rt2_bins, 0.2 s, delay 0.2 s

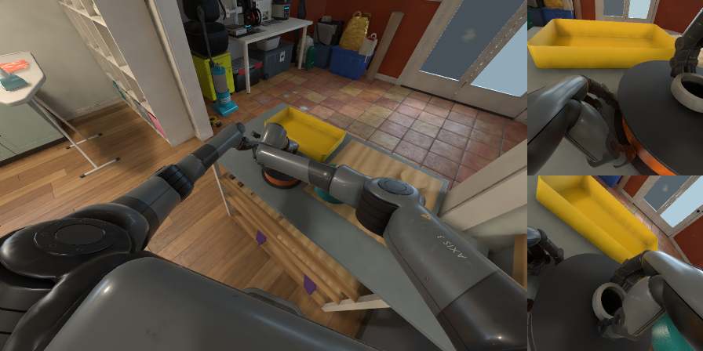R 652 113 888, 0 0 -100, 92 -40 0, 55, tips 16 11 124, 27 83 124, 6 83 125, -14 43 56. L 689 206 816, -19 -60 -77, -97 23 6, 40, tips 18 -7 123, 27 -84 125, 6 -44 75, -13 -40 67. Base. Camera 121 25 1437, 59 20 -78, 32 -95 0

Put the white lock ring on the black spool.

0 125 126 137 127 123 146 76 128 124 128 129 133 128 128 132 128 128 128 130 128 128 126 128 128 128 152 127 127 128 128 128 128 128 128 128 128 128 128 128 128 128
